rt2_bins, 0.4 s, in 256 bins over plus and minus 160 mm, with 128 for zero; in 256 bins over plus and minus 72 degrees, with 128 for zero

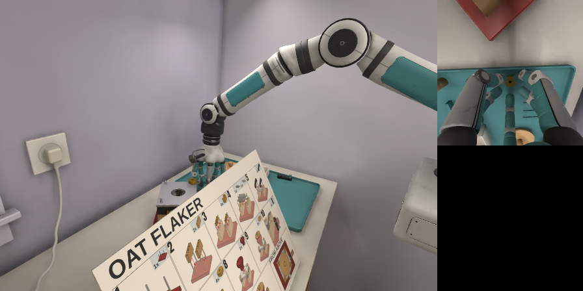R 702 173 824, 0 7 -100, 71 -70 -5, 32, tips 0 -24 147, 23 -7 147, 14 19 146, -14 19 146, -23 -7 146. Base. Camera 166 722 1259, 62 -70 -36, -73 -68 4

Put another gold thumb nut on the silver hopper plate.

0 128 129 112 128 127 127 219 128 132 128 124 129 128 125 125 128 130 125 128 132 129 128 128 128 128
